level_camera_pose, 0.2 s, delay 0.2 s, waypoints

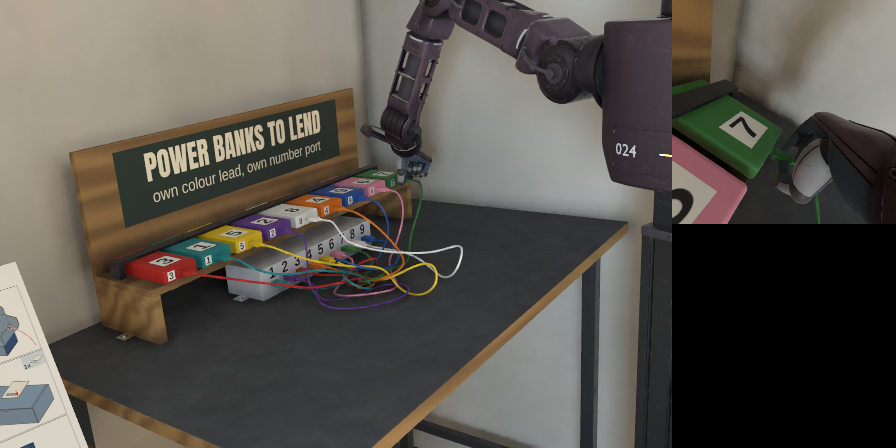R 120 386 1559, -20 96 21, 57 -6 82, 0, tips 12 30 90, 15 48 92, 5 38 53, -9 36 47, -18 35 43. Base. Camera 1322, -2 29 96, 100 9 0
R530596640480596521557494582000t500500500i500500500m500500500r500500500l500500500 B500500500

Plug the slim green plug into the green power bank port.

R528596640480596521557494582001t508520488i506478481r501499500l501499501
